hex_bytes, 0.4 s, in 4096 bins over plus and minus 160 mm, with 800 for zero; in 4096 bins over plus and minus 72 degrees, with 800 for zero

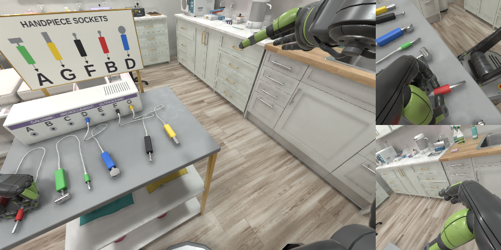R 170 90 391, -50 50 71, 79 -9 61, 96, tips 15 -12 123, 21 106 124, 4 106 125, -13 107 122, -28 104 102. L -447 459 127, 16 91 -40, -93 0 -37, 2, tips 18 -34 105, 19 -58 107, 6 -43 71, -10 -40 63, -21 -40 56. Base. Camera 1306, 0 69 72, 100 0 0

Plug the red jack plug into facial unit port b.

8008008008008008000008008008008008008008008008008008008008008008008667D368089887A6D0FFF7EC81081C7F57E681D8017FF7CD8018017DB7FF7EF7E3800800800
